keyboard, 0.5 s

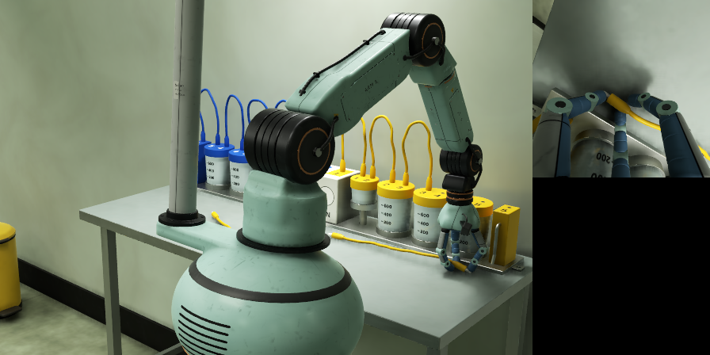R 449 660 1621, 4 100 -3, -83 4 56, 27, tips 0 -33 146, 17 10 146, -11 5 147. Base. Camera 676, 0 27 96, 100 0 0

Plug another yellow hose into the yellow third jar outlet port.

-
